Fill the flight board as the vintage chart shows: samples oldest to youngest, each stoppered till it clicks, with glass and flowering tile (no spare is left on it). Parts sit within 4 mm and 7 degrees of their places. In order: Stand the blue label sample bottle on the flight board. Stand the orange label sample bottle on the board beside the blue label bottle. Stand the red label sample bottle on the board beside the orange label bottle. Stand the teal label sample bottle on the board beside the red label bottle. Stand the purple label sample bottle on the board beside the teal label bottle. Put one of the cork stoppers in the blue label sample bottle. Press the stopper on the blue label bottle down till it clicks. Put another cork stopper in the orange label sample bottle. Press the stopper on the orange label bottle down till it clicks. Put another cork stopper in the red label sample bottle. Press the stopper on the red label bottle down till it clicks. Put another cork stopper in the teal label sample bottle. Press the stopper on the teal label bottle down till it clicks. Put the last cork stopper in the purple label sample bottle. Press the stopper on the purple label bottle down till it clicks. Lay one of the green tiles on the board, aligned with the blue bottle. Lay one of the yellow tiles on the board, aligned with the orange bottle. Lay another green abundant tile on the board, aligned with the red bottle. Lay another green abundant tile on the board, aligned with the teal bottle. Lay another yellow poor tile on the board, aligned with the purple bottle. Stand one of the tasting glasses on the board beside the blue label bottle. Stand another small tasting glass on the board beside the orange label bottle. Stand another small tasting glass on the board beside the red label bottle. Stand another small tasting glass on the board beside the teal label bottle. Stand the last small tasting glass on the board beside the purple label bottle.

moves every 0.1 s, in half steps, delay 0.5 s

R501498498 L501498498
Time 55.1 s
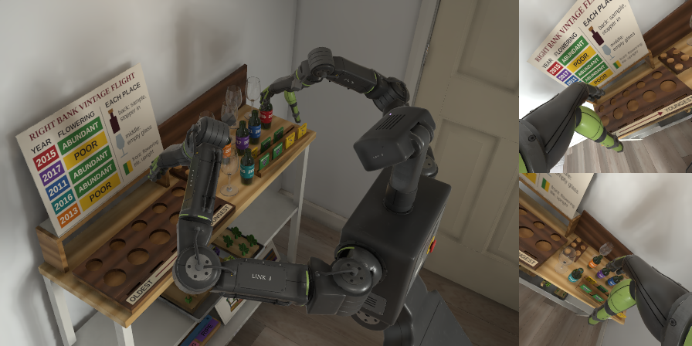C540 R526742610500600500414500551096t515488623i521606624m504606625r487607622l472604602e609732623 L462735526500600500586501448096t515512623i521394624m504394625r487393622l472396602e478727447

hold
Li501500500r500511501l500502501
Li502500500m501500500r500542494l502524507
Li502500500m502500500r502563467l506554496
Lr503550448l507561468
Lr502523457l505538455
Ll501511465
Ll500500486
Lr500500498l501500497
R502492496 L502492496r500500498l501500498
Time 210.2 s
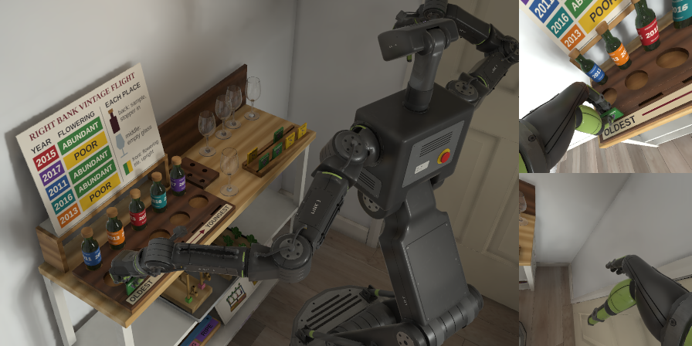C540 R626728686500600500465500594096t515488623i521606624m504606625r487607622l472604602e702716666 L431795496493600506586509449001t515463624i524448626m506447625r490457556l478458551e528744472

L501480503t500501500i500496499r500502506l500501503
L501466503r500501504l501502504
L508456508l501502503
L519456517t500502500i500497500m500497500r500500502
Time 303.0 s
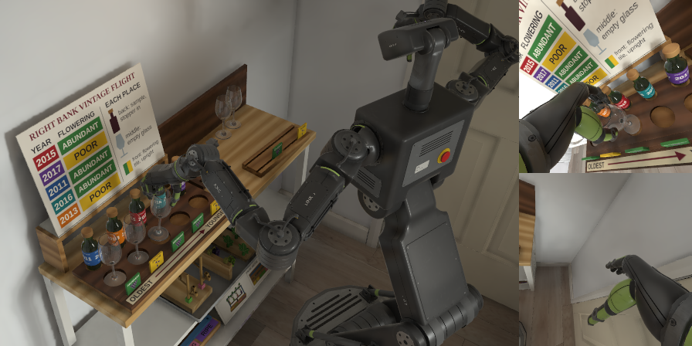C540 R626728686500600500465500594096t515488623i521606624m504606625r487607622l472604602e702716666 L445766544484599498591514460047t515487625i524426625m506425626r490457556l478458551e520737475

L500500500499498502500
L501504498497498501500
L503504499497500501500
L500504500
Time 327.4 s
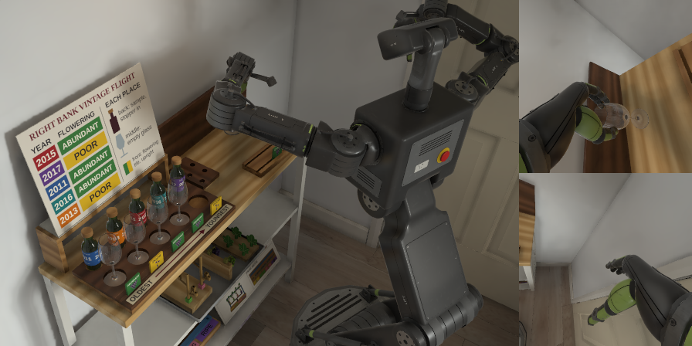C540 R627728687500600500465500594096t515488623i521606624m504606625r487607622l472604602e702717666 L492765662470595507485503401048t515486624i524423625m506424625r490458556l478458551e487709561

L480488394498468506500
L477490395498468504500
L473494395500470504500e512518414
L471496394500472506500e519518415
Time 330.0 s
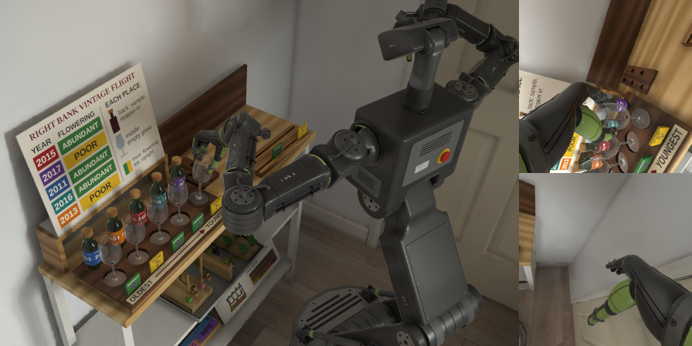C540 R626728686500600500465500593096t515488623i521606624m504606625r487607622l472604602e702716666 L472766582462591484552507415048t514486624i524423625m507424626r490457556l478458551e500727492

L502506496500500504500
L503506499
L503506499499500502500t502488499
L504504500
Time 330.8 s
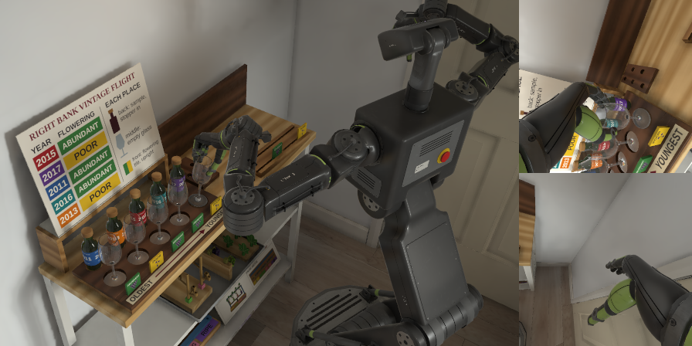C540 R626728686500600500465500594096t515488623i521606624m504606625r487607622l472604602e702716666 L471768581459590484552509415048t515486624i523423625m507424626r490457556l478458551e501727491

L498504499501500498500
L493502497502500494500
L491500496501500492500
L490500498501500492500
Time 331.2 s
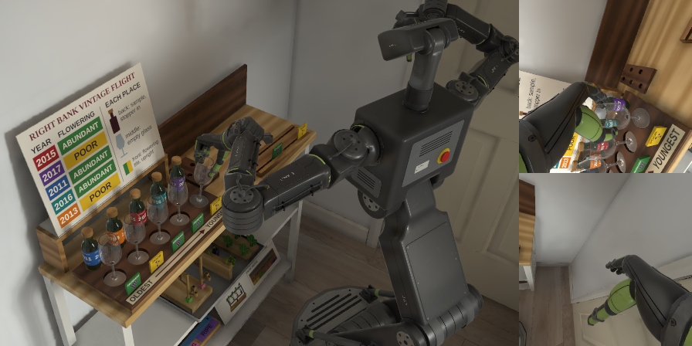C540 R626728686500600500465500594096t515488623i521606624m504606625r487607622l472604602e702716666 L473769582459590484552509415048t516486624i523423625m507424626r490457556l478458551e500727492

L488500497503500493500
L488500497503500493500
L489500495500500494500
L490500498500500494500
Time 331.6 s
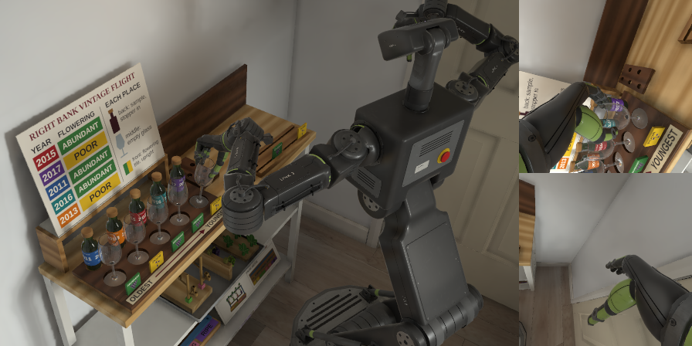C540 R626728686500600500465500593096t515488623i521606624m504606625r487607622l472604602e702716666 L472770581462591485552508415048t516486624i523423625m507424625r490457556l478458551e501727491

L490500498503500493500t499487499
L490502498503500493500
L493502497
L497500497501500498500
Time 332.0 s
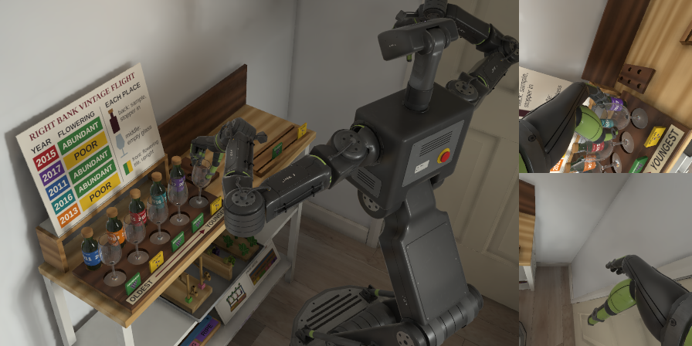C540 R626728686500600500465500593096t515488623i521606624m504606625r487607622l472604602e702716666 L470771581467593486553506415048t516486624i523423625m507424626r490457556l478458551e501728490

hold
hold
L500500500
Lt501493499i500503500m500504499
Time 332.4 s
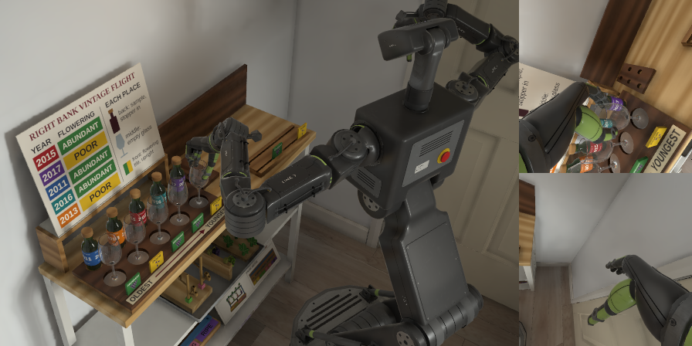C540 R626728686500600500465500593096t515488623i521606624m504606625r487607622l472604602e702716666 L468771581472595487553504415048t515486624i523423625m507424626r490457556l478458551e502728490

Lt500499500i500501500m500501500
Lt500502500i500498500m500498500
L501498498t500504500i500496500m500496500
L501490498t500506500i500493500m500491500r500501502l500501501
L500474500t500504500i500494500r500501504l500502504
L501458498t500501500m499496500l500501503
L502444494i500499500r500501506l501501505
L506436481501500498500t501510500i500489500m500490500
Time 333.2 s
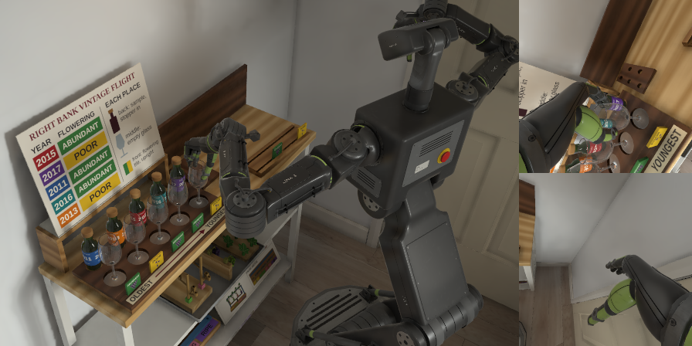C540 R626728686500600500465500594096t515488623i521606624m504606625r487607622l472604602e702716666 L467771581472595487553504415051t514488624i524422625m507422626r490457556l478458551e502728490

L510432461502498496500t501521499i500479499m500479500r500501505l500500503e517520485
L516436442502496494500r500500502l500500502
L518442425503492493500m500489499r500500502l500500502
L521450413505490489500
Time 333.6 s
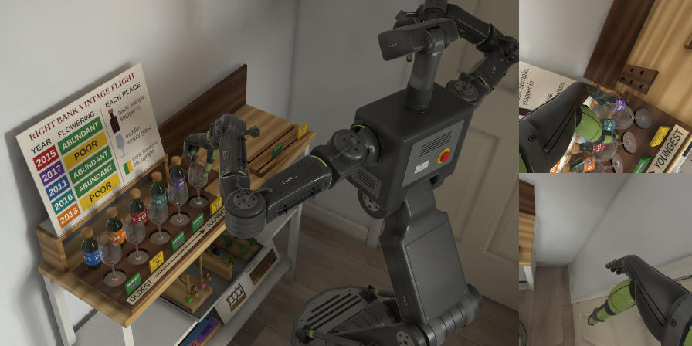C540 R626728686500600500465500594096t515488623i521606624m504606625r487607622l472604602e702716666 L467765580472595487553504415062t514492624i524415625m506415626r490459560l478460554e502728490

L523460405507488488500e548550468
L522470401508486486500l501501501e551552472
L523476399509486484500e551548476
L522482401509486484500e550540480
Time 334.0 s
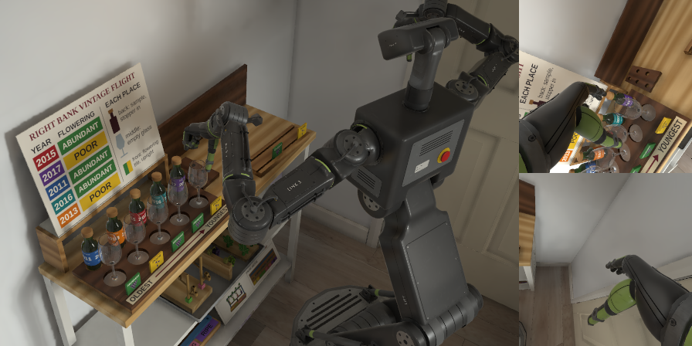C540 R626728687500600500465500593096t515488623i521606624m504606625r487607622l472604602e702716666 L470752571475596488555504416096t515511623i524395624m506395626r490460565l478460558e508733484

L523488399507486483500e560522471
L521492403506486485500e573500461
L522496407505488489500e583486457
L519508419504490491500e574496468
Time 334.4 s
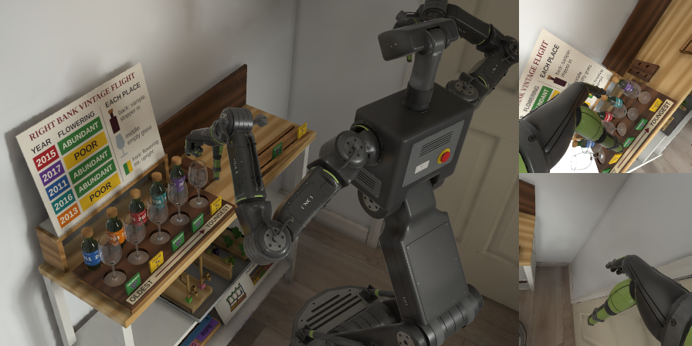C540 R627728686500600500465500594096t515488623i521606624m504606625r487607622l472604602e702716666 L475744550485599493563504422096t515513623i524394624m506394625r490460566l479461560e519744478

L516524437502494494500
L510534456502496496500
L504538476
L502530490
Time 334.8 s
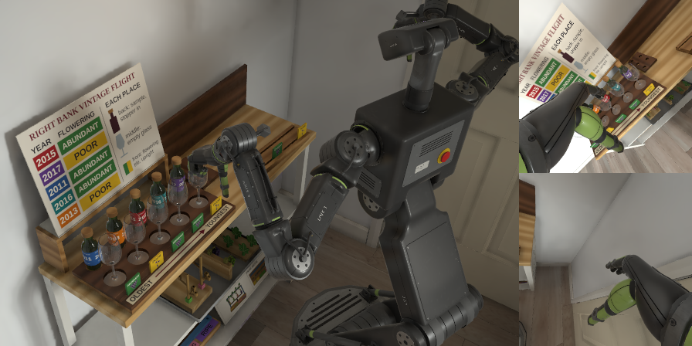C540 R626728686500600500465500593096t515488623i521606624m504606625r487607622l472604602e702716666 L480742529496600498570502429096t516513623i524394624m506394625r490460566l479461560e534747470

L501514498
L499502502
hold
hold
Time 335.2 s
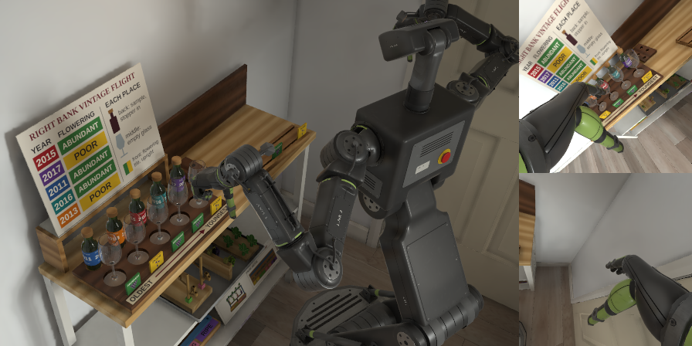C540 R627728686500600500465500594096t515488623i521606624m504606625r487607622l472604602e702716666 L484747516500600500573501432096t515513623i524394624m506394625r490460566l479461560e546751468

hold
hold
L498500504
hold
hold
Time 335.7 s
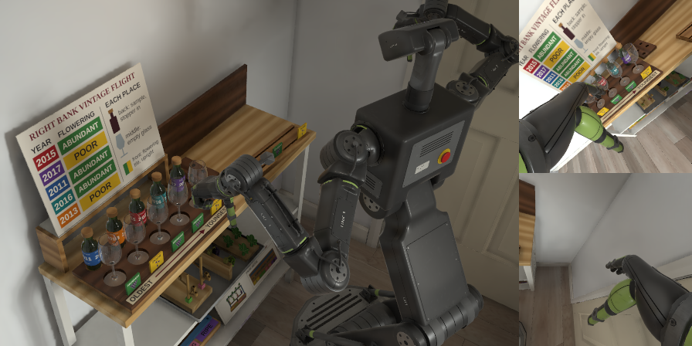C540 R627728686500600500465500593096t515488623i521606624m504606625r487607622l472604602e702716666 L484750515500600500573500432096t516513623i524394624m506394625r490460566l479461560e547752468

hold
hold
hold
hold
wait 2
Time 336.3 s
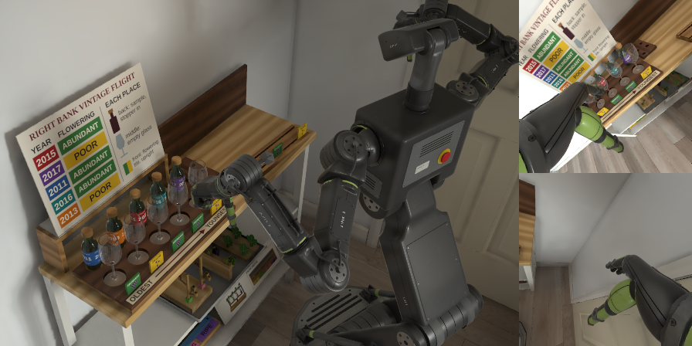C540 R627728686500600500465500593096t515488623i521606624m504606625r487607622l472604602e702716666 L483751515500600500573500432096t516513623i524394624m506394625r490460566l479461560e547752468

hold
hold
hold
hold
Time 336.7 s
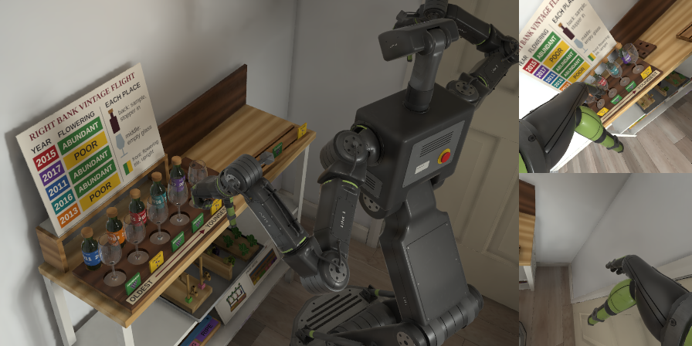C540 R627728686500600500465500594096t515488623i521606624m504606625r487607622l472604602e702716666 L483751515500600500573500432096t516513623i524394624m506394625r490460566l479461560e547752468

hold
hold
hold
hold
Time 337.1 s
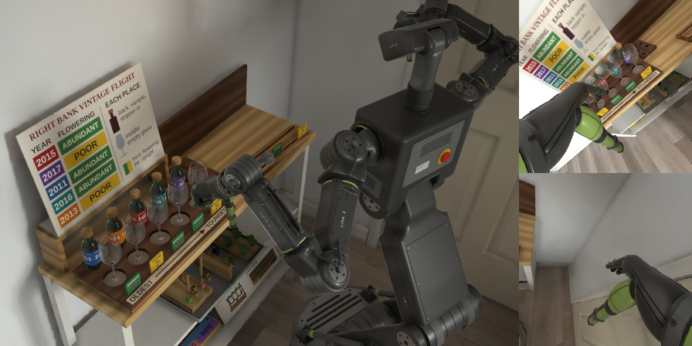C540 R627728686500600500465500594096t515488623i521606624m504606625r487607622l472604602e702716666 L483751515500600500573500432096t516513623i524394624m506394625r490460566l479461560e547752468

done
